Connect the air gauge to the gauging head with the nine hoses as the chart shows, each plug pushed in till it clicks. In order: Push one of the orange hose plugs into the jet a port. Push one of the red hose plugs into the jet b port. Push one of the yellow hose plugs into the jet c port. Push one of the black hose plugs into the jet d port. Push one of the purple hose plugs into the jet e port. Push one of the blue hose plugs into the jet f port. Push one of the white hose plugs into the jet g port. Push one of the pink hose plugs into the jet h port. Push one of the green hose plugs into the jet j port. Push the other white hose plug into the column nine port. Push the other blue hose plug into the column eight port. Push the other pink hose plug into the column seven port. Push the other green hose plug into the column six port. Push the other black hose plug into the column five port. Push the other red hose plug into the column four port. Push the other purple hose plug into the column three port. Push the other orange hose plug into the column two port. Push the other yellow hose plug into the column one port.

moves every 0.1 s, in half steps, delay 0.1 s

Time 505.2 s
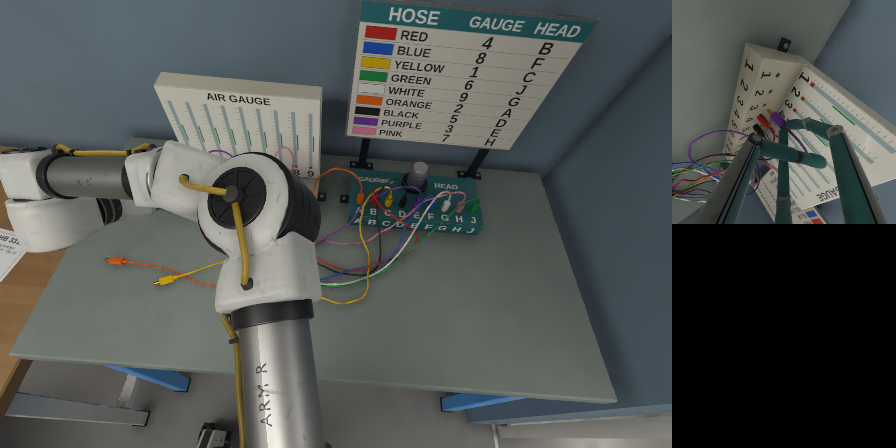C557 R438646370541551576507415553034t500553654i508505701m493503700e488572297

R515516513
R508508506
R503502503
hold
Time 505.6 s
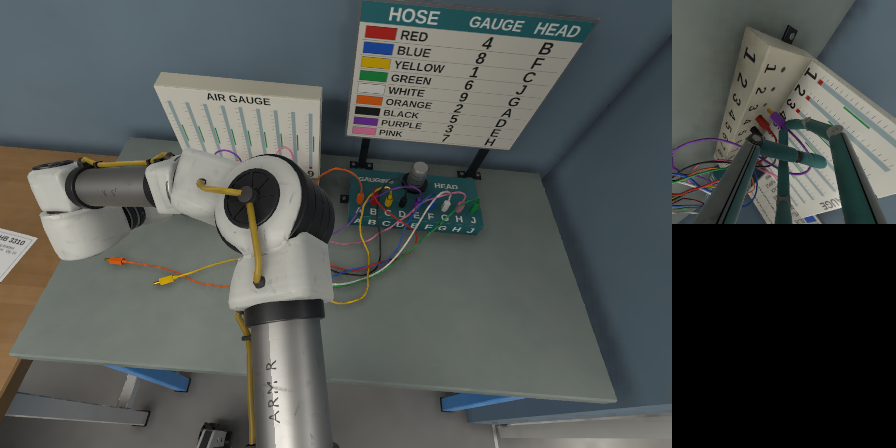C557 R442649373540548578504414551034t500553654i508505701m493503700e490573298

R498498499500498500500
hold
hold
R498498499
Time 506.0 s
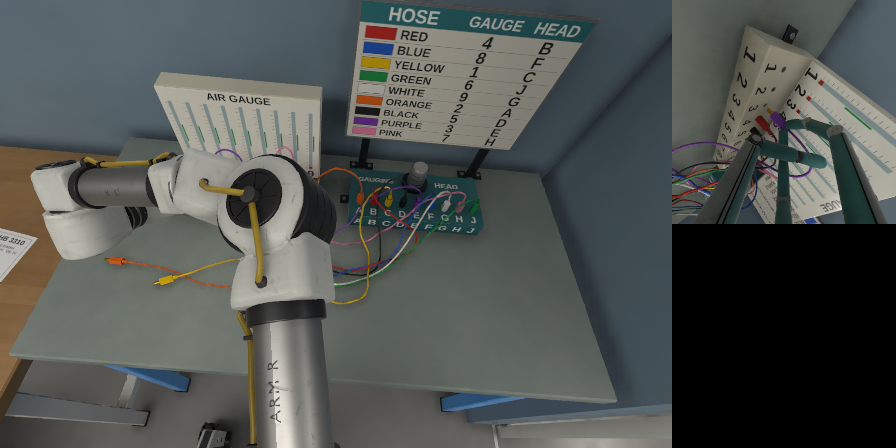C557 R442649373540548578503414551034t500553654i508505701m493503700e491573298

R495502495503500503500
R494504491504500507500
R494506491
R497504495
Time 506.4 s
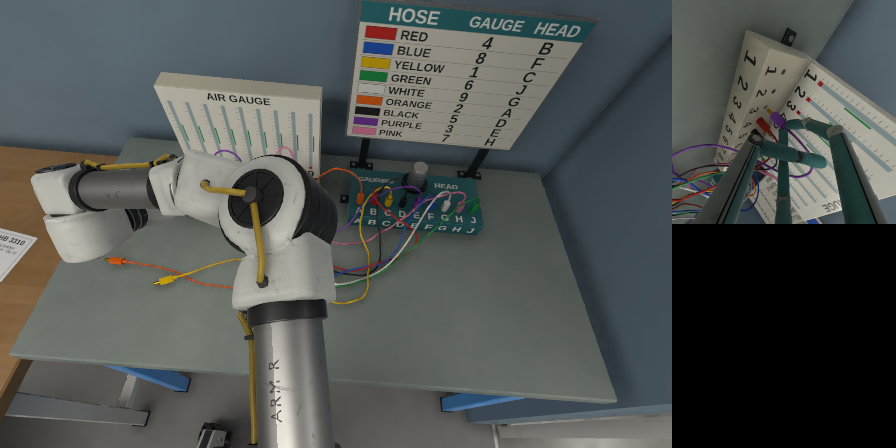C557 R441650373538548579506413550034t500553654i508505701m493503700e491573298

R500504498
R500504500
R502504501
R502506501
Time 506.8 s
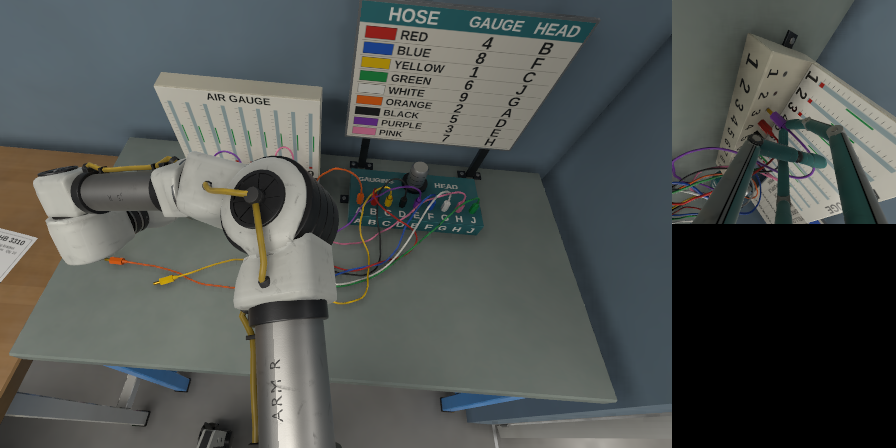C557 R441651372538548579506413549034t500553654i508505701m493503700e491574298

R500508500
R497510497
R497508495
R497508497
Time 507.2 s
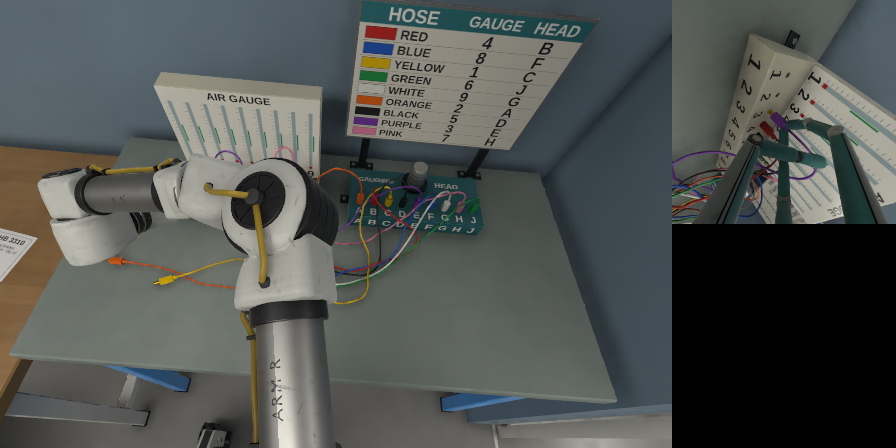C557 R442653373538548579506413549035t500553654i508507701m493504700e491575298

hold
hold
hold
R497504495496500511500
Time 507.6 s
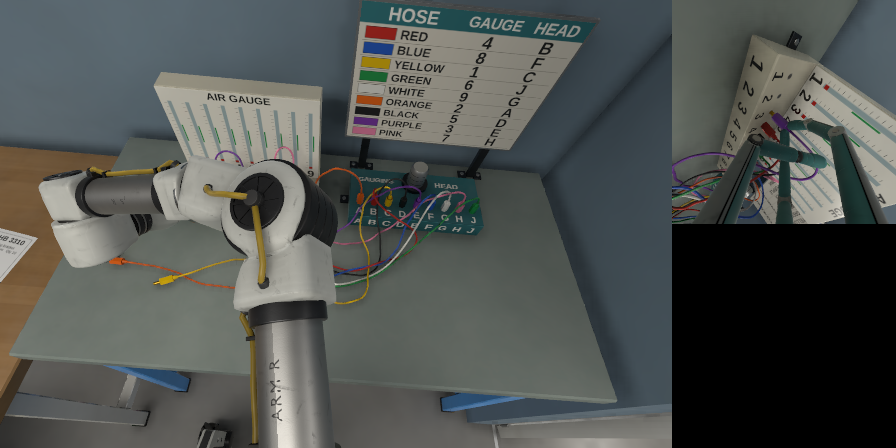C557 R442653373538548579506413549036t500553654i508509701m493506700e491575298

R497508495494502520500
R499512494492502527500
R501518494491502525500
R499522494494500518500
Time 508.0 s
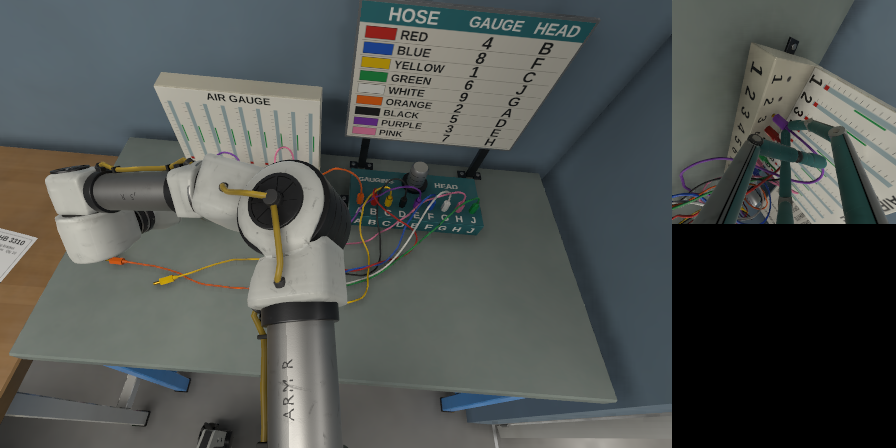C557 R441655372533554578516416551038t500553654i508510701m493508700e495576299

R496528493
R497532495i489491496m511491496
R497532495496500501500i489489496m511488496
R497530495i489489496m511488496
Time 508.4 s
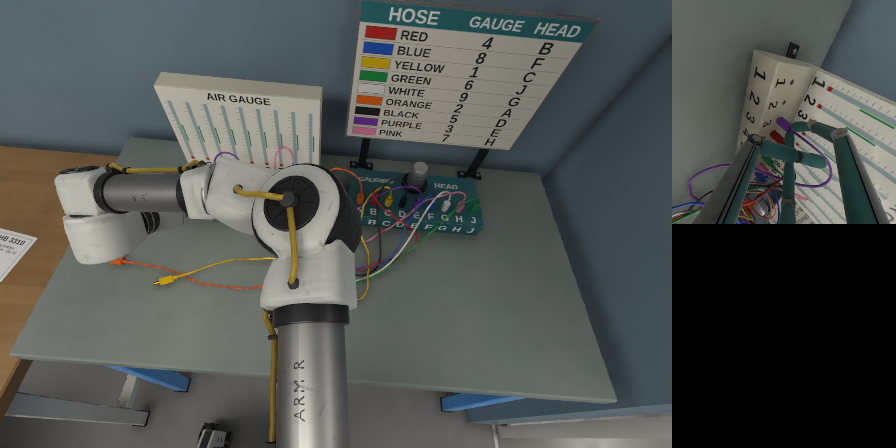C557 R441657371530556577521417552044t500553654i508514702m493514701e498577299

R496522493
R496522493
R496520493
hold
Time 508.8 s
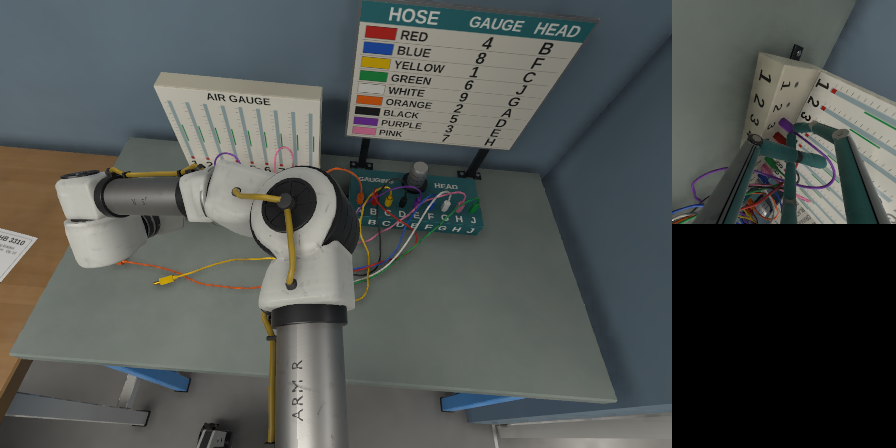C557 R441658370530556577521417552049t500553654i508518702m493518701e498578299

hold
hold
R499504502
R500492508
R503482512
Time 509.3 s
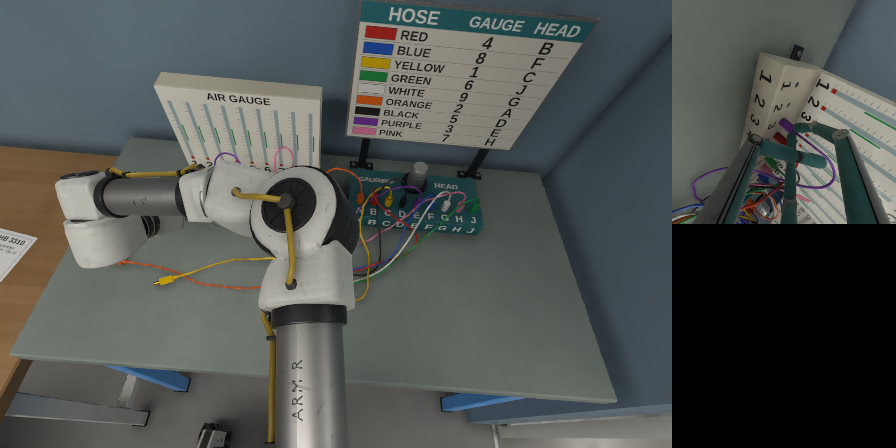C557 R441658370530556577521417552049t500553654i508519702m493518701e498578299

R502478510
R501482506i489493496m512492496
Ri489499497m511498497
R498492500i490502497m511501497
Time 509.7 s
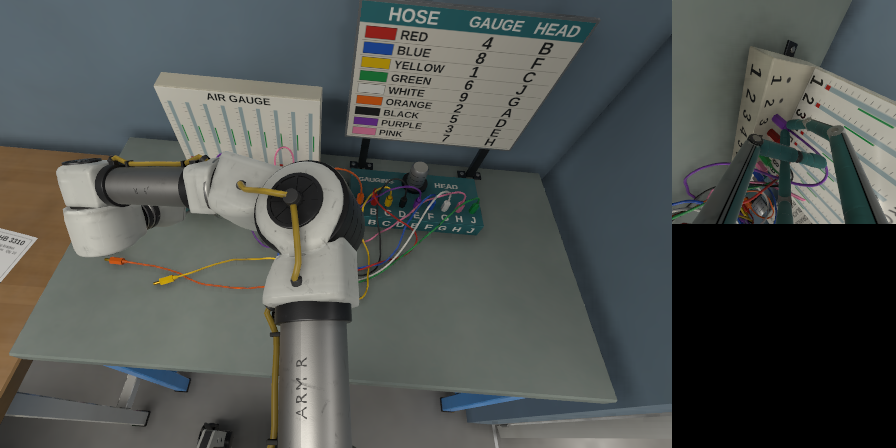C557 R442655372530557576521418554036t500553654i508506701m493506701e499576299

Rm510502497
hold
hold
Ri505503500m495503500
Ri509505500m491505500
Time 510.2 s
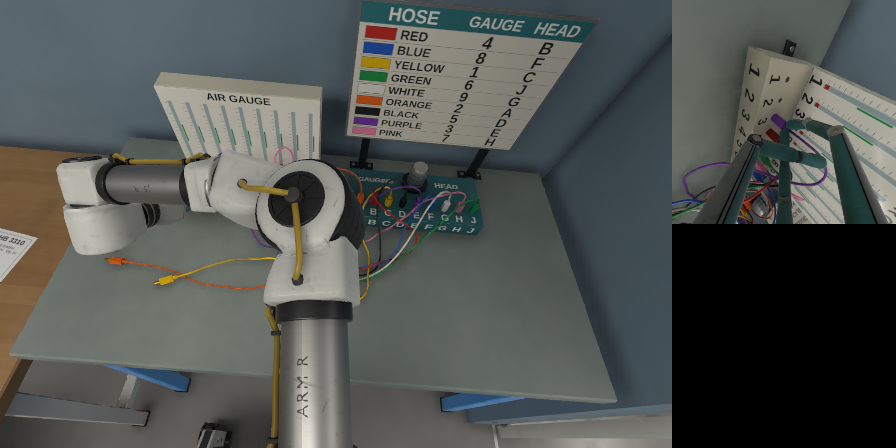C557 R442655372530558576521418554035t500553654i508506701m493506701e499576299

Ri512506500m488507500
Ri504501500m495502500
Ri498498499m502498499
Ri496496499
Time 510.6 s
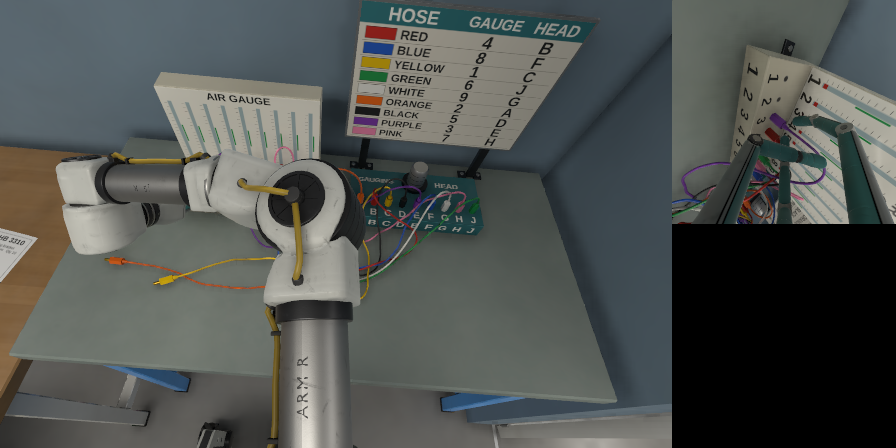C557 R442654373530557576521418553051t500553654i518512701m482512701e499576299

Ri497497499m503497499
hold
hold
R497492495
R493480489498502500500
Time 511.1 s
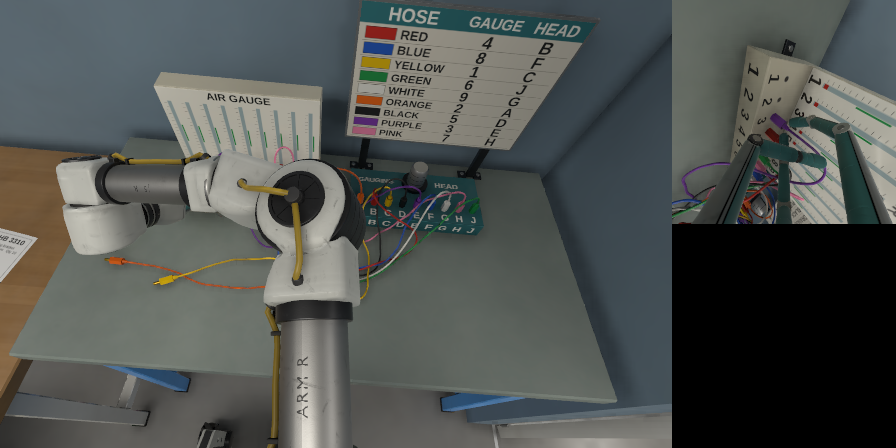C557 R442655372530557576521418554044t500553654i513508700m486508699e499576299

R490462482493506504500
R484444475485514508500e497486497
R476428469475526514500
R467422463463536519500
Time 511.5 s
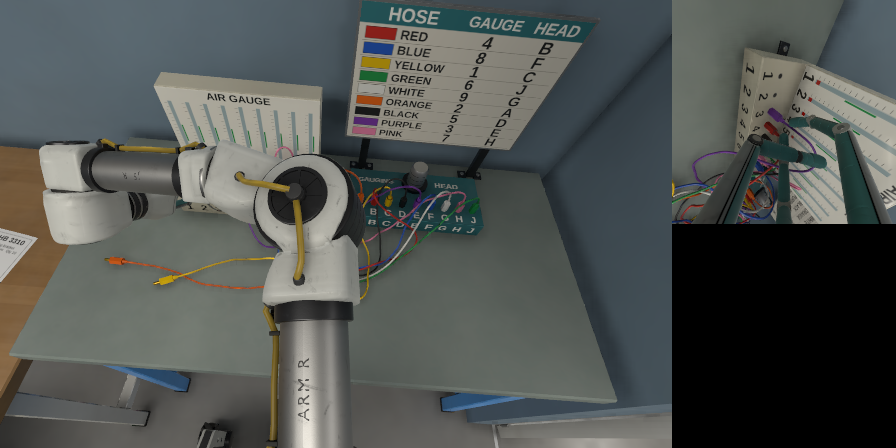C557 R441650370531561573524421556043t500553654i513508700m486508699e499573298

R459424456455544527500
R454432453450550534500
R451450448450554542500
R449470448452554548500
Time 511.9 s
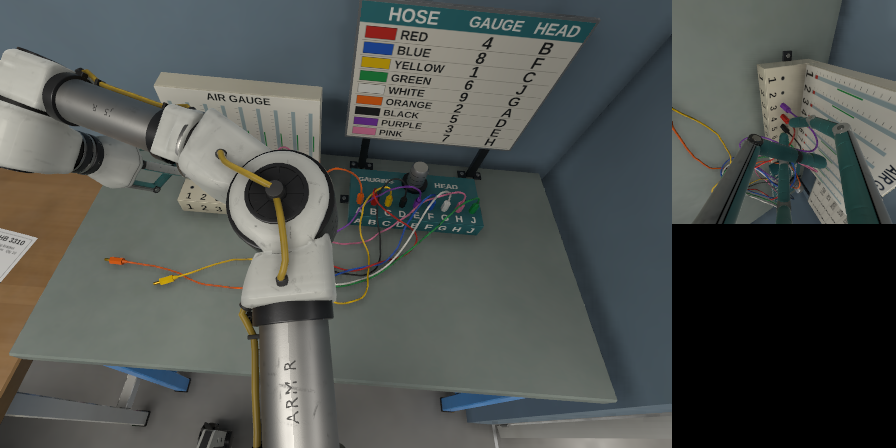C557 R434637360535584542555446564043t500553654i513508700m486508699e493571298

R449494448456554551500
R449512450461554552500
R452528454466556555500
R455540457470556558500
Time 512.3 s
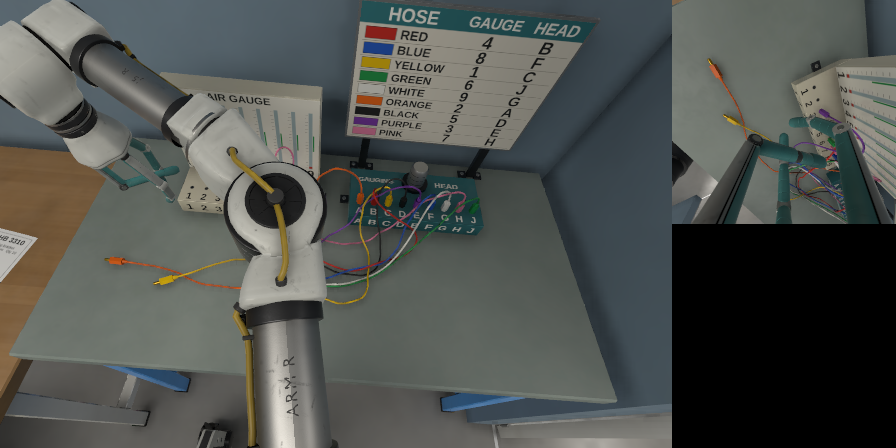C557 R423637349514599509585483550043t500553654i513508700m486508699e490577299

R462552460478554563500
R464560461482554564500
R466566461486552563500
R464568461489550560500
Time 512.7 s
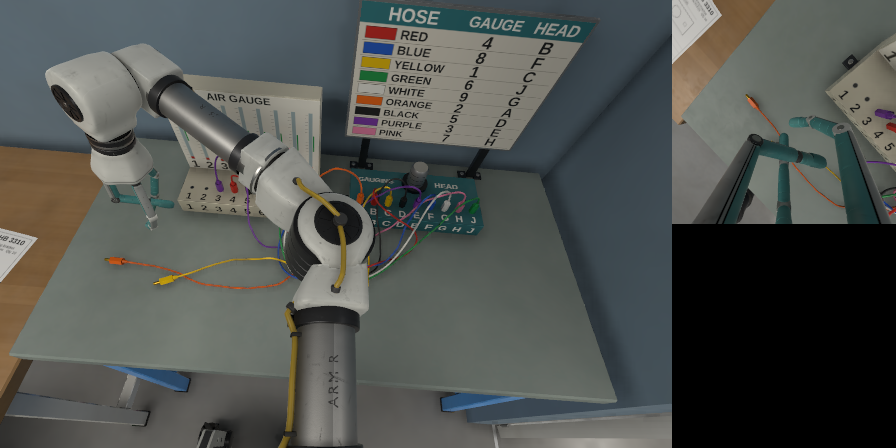C557 R415646342482598498596518523043t500553654i513508700m486508699e504593301

R465564463495540548500
R468556468496530536500
R474542477499516521500
R480528486498508511500
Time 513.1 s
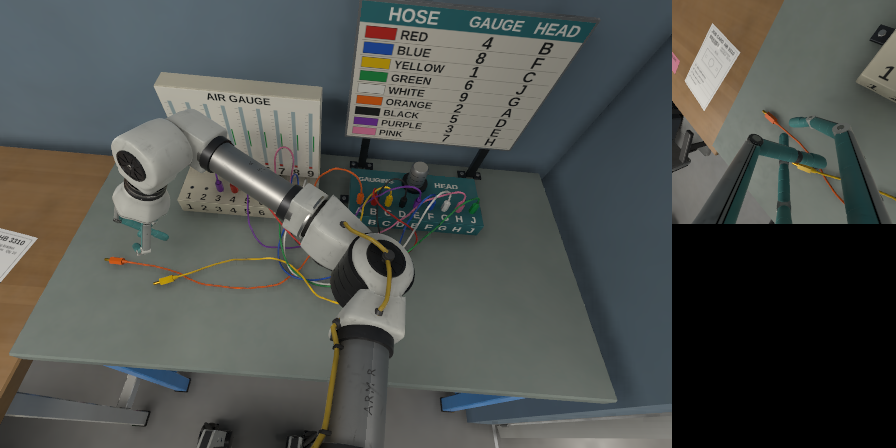C557 R407657336451587503587549496043t500553654i513508700m486508699e520611298

R488514493
hold
hold
R497500497
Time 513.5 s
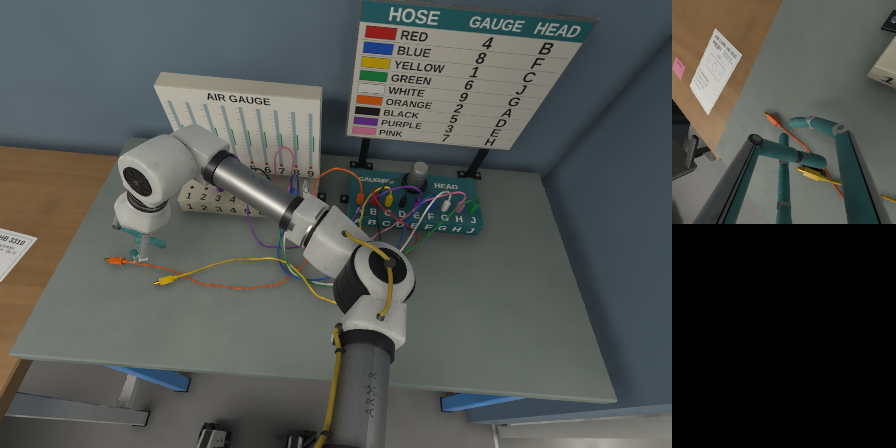C557 R405660335449586503586551494043t500553654i513508700m486508699e521615297

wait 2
R498498499
hold
R493502496
R486506493
R476516485500502500500
R467524481502504500500
